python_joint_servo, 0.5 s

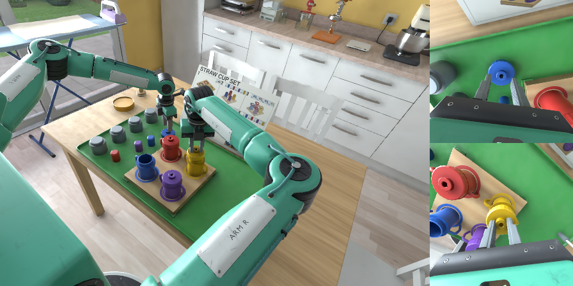R joints 98 12 -95 84 -82 88 -154, 601 34 148, 0 -1 -100, 72 -69 0, 23. L joints 103 37 -119 78 106 -71 16, 695 280 63, 0 -1 -100, -35 -94 1, 40. Torso joints 512. Base. Camera 131 -329 721, 63 39 -67, 60 -80 10
right.servo_j([1.707, 0.204, -1.659, 1.469, -1.435, 1.528, -2.692])
right.gripper.move(0.023)
left.servo_j([1.796, 0.642, -2.079, 1.365, 1.841, -1.240, 0.279])
left.gripper.move(0.040)
torso.move(0.512)
base.move(0.000, 0.000, 0.000)

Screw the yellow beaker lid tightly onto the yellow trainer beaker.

right.servo_j([1.708, 0.204, -1.659, 1.469, -1.435, 1.528, -2.691])
right.gripper.move(0.000)
left.servo_j([1.788, 0.635, -2.093, 1.358, 1.841, -1.225, 0.399])
